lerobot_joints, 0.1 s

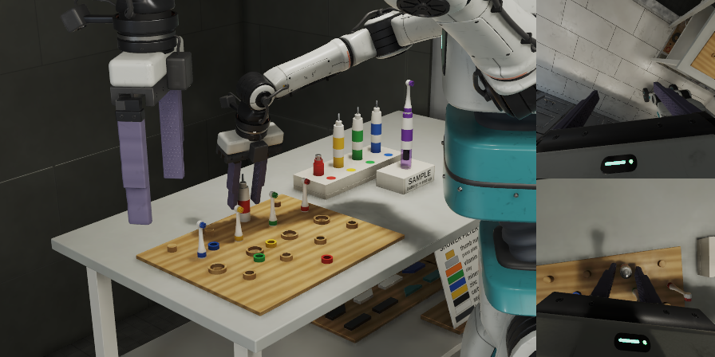R joints 61 48 -81 83 -123 75 -91, 534 -360 55, 16 -20 -97, -77 -64 0, 44. L joints -33 129 32 83 123 -87 13, 471 422 392, 0 0 -100, 0 -100 0, 128. Torso joints 389. Base. Camera 178 1340 769, 16 -92 -36, -99 -17 -2
{"right_j1.pos": 61.3, "right_j2.pos": 48.3, "right_j3.pos": -81.1, "right_j4.pos": 82.5, "right_j5.pos": -122.7, "right_j6.pos": 74.5, "right_j7.pos": -90.9, "right_grip.pos": 34, "left_j1.pos": -32.8, "left_j2.pos": 129.1, "left_j3.pos": 31.8, "left_j4.pos": 82.8, "left_j5.pos": 122.8, "left_j6.pos": -87.2, "left_j7.pos": 13.5, "left_grip.pos": 100, "t1.pos": 389.0, "forward.pos": 0.0, "left.pos": 0.0, "turn_left.pos": 0.0}

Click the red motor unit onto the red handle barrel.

{"right_j1.pos": 60.4, "right_j2.pos": 47.7, "right_j3.pos": -81.4, "right_j4.pos": 81.6, "right_j5.pos": -123.3, "right_j6.pos": 73.1, "right_j7.pos": -90.7, "right_grip.pos": 34, "left_j1.pos": -32.8, "left_j2.pos": 129.1, "left_j3.pos": 31.8, "left_j4.pos": 82.8, "left_j5.pos": 122.8, "left_j6.pos": -87.2, "left_j7.pos": 13.5, "left_grip.pos": 100, "t1.pos": 389.1, "forward.pos": -0.2, "left.pos": 0.0, "turn_left.pos": 0.0}
